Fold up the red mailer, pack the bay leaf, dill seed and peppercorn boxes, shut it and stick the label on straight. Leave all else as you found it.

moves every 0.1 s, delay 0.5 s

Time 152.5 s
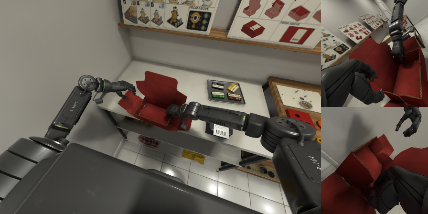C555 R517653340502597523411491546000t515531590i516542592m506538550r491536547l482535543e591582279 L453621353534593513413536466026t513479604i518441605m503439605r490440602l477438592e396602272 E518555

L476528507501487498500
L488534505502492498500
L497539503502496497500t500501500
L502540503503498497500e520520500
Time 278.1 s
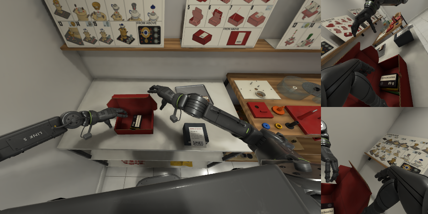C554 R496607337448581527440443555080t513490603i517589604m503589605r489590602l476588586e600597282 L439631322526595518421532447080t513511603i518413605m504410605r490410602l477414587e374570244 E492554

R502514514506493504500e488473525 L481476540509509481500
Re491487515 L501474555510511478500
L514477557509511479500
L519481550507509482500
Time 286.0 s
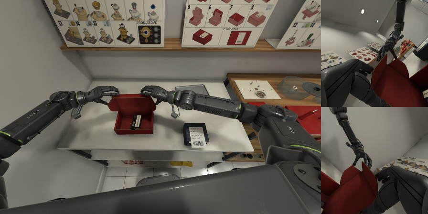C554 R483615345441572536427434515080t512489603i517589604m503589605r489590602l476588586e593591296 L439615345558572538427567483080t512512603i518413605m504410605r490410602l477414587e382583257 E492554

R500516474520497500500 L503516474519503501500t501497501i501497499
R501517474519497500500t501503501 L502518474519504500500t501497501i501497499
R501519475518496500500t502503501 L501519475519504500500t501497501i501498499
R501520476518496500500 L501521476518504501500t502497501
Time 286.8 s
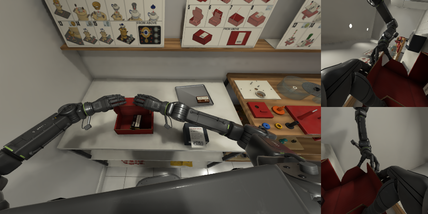C554 R478621337444558559423437489080t512489603i517590604m503589605r489590602l476588586e588607283 L446621337555558560423563509080t512511603i518410604m504410605r490410602l477414587e382590246 E492554

R501527486522494498500 L501527485522506503500t502498501
R501527488523494497500i500501500 L500527488523506504500
R501526490523494496500 L500526491523506504500t502498501
R501522493520495496500t502502500 L500522494520505504500
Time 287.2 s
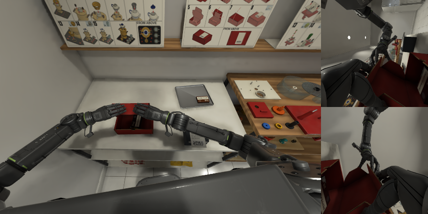C554 R478627330442546567423441474080t512490603i518589604m503589605r489590602l476588586e588611277 L446627330557546568423558525080t512510603i518411604m504410605r490410602l477414587e384595241 E492554

R501517495516496497500 L501517496516504503500
R501510497510497498500 L501511497510503503500t501499500
hold
R500501499t501502500
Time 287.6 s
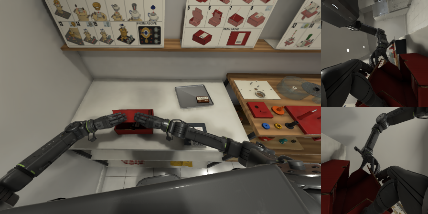C554 R478635326439531573424452457080t513490603i518589604m503589605r489590602l476588586e587614273 L446635326560532574423548542080t513510603i518412604m504410605r490410602l477413586e388600240 E492554

Rt500503500
Lt500498501
Rt499502500
Rt499502501 Li502497499
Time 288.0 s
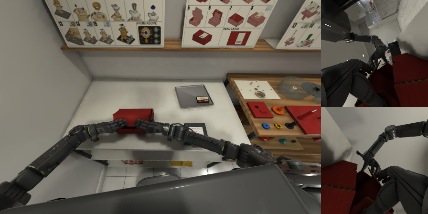C554 R478640325437521574424462446080t514491603i518590604m503589605r489590602l476588586e586615272 L445640325562521576423538552080t514510603i517411604m504410605r490410602l477413586e391603240 E492554

hold
Rt499503501 Lt500498500
Rt499503500 Li501499499
Li500500499
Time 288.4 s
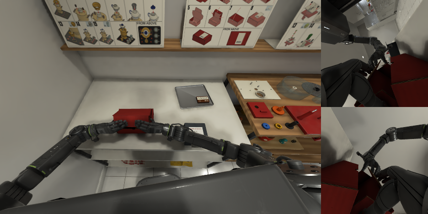C554 R478640325436521574425463446080t514492603i518590604m503589605r489590602l476588586e586615272 L445640324562521575423537553080t513511603i517411604m504410605r490410602l477413586e391603240 E492554

Rt499502500 Li500501499
Rt499502501
Lt501497501i500500499
Rt500503501 Lt502497501i500499499
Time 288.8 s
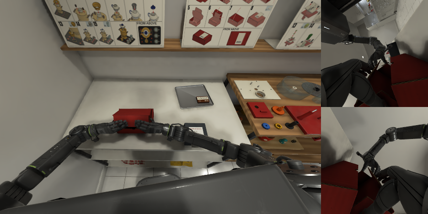C554 R478640325436521574425463446080t513491603i518590604m503589605r489590602l476588586e586615272 L445640324562521575423537553080t512510603i519409603m504410605r490410602l477413586e391604240 E492554

Rt500502500 Lt502496501
Lt502495501
Li501498499
Rt501502501 Lt502498500i501498498
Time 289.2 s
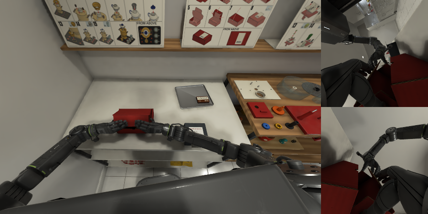C554 R478640325436521574425463446080t512491603i518590604m503589605r489590602l476588586e586615272 L445640324562521575423537553080t512510603i518411604m504410605r490410602l477413586e391603240 E492554

Rt501502500 Li501497498
hold
Rt501503501 Lt501499500i501497498
Rt501502501 Li501497498
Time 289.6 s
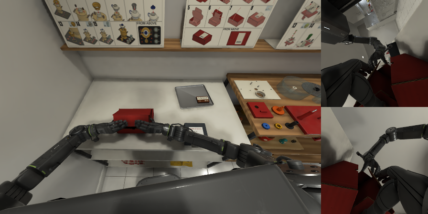C554 R478640325436521574425463446080t512492603i518590604m503589605r489590602l476588586e586615272 L445640324562521575423537553080t513508603i518411604m504410605r490410602l477413586e391604240 E492554

Li501497498
Li501497498
Lt501498501i501497498
Lt501498500i501497498
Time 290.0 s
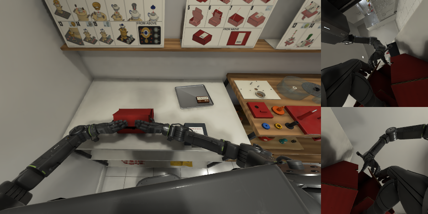C554 R478640325436521574425463446080t513491603i518590604m503589605r489590602l476588586e586615272 L445640324562521575423537553080t513508603i518410604m504410605r490410602l477413586e391604240 E492554

Lt501498501
hold
Ri500499500 Li500497498
hold
Lt500498500
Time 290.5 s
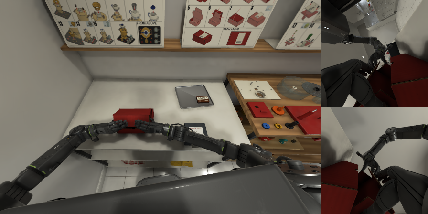C554 R478640325436521574425463446080t513491603i518590604m503589605r489590602l476588586e586615272 L445640324562521575423537553080t513509603i518409604m504410605r490410602l477413586e391604240 E492554

Li501497498
Li501497498
Li501497498
Li501497498
Ri500498501 Li501497498
Ri500498500
Ri500497501
Rt502502500i500497501 Lt501498501
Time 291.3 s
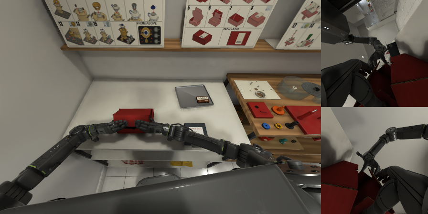C554 R478640325436521574425463446080t513491603i517589604m503589605r489590602l476588586e586615272 L445640324562521575423537553080t513508603i518409603m504410605r490410602l477413586e391604240 E492554

Ri500496501
Ri500494502
Ri500494502 Lt500498500i500497498
Ri500493502 Li499500500
Ri500493502 Li499501501
Ri500493502
Li500501500
Ri501494502
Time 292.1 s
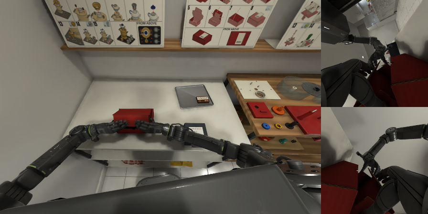C554 R478640325436521574425463446080t513492603i517588605m503589605r489590602l476588586e586615272 L445640324562521575423537553080t513509603i518409603m504410605r490410602l477413586e391604240 E492554

Ri501494501 Lt501498500
Rt501501501
Ri500496501
Ri500498500 Le497496504
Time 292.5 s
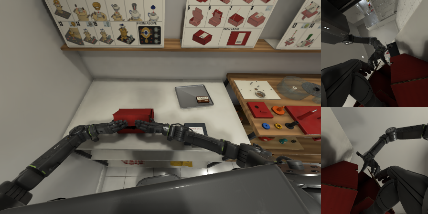C554 R478640325436521574425463446080t513492603i517585606m503589605r489590602l476588586e586615272 L445640324562521575423537553080t513508603i517411604m504410605r490410602l477413586e391604240 E492554

Rt501503500 Le491488509
Le486480515
Ri500499500 L501499499e485476519
Rt501503501i500498501 Le486474520
